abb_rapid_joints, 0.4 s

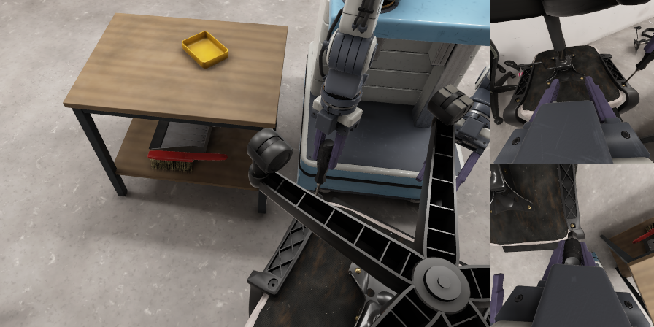R joints 12 32 126 5 14 19, 651 -257 656, 14 -1 -99, -57 -82 -7, 27. L joints -29 58 141 0 -84 0, 679 -38 650, 79 -45 -41, -49 -87 0, 50. Torso joints 494. Camera 1136 -346 1288, -58 -9 -81, -14 99 -1
T_ROB_R: MoveAbsJ [11.6,31.9,126.3,4.5,14.1,19.4], vmax, fine, tool0;
T_ROB_R: g_MoveTo 27.2;
T_ROB_L: MoveAbsJ [-29.2,58.0,141.0,-0.2,-84.5,-0.1], vmax, fine, tool0;
T_ROB_L: g_MoveTo 50.0;
Set_torso [494.1];

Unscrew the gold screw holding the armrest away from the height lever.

T_ROB_R: MoveAbsJ [10.6,32.8,125.7,1.4,14.1,23.1], vmax, fine, tool0;
T_ROB_R: g_MoveTo 0.1;
T_ROB_L: MoveAbsJ [-29.2,57.9,141.0,-0.2,-84.4,-0.1], vmax, fine, tool0;
